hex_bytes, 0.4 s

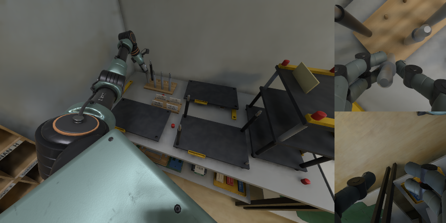R 344 731 -138, 17 98 -2, -61 13 78, 36, tips 0 -27 145, 12 26 147, -12 26 147. L -150 453 753, 28 94 20, 45 6 -89, 9, tips 0 13 144, 12 -12 145, -12 -13 146. Base. Head 40 50. Camera 1402, 0 77 64, 100 0 0

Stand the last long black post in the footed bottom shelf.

800800800800800800B658008008008008008008008008006D6A2A740665835C2FFFF80081F8128007F38008007F480D800800800800800
